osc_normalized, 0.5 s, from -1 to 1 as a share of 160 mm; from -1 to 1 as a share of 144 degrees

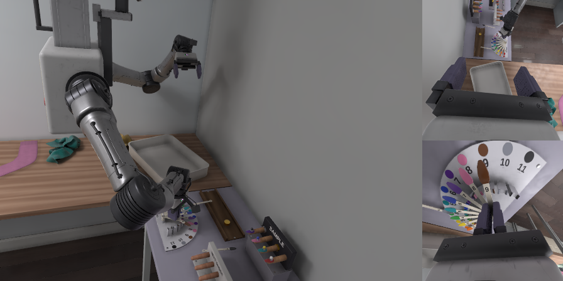R 316 -326 869, 0 0 -100, -77 -63 0, 7. L 453 84 1306, -4 -80 -60, -100 8 -4, 94. Base. Camera 49 -1103 1614, 39 81 -45, 92 -36 14

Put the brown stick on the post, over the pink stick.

[0.002, 0.003, -0.026, 0.000, 0.000, -0.003, 1.00, 0.000, 0.000, 0.000, 0.000, 0.000, 0.000, -1.00, 0.000, 0.000, 0.000]
